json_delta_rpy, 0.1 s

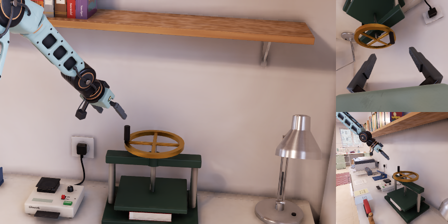R 687 -207 1130, 63 -29 -72, 41 91 0, 80. Camera -918 -514 1767, 93 8 -36, 10 -99 5

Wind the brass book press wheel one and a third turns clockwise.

{"arm": {"position": {"x": 1.4, "y": 1.7, "z": 0.0}, "rotation": {"roll": 0.0, "pitch": 0.0, "yaw": 0.2}}}
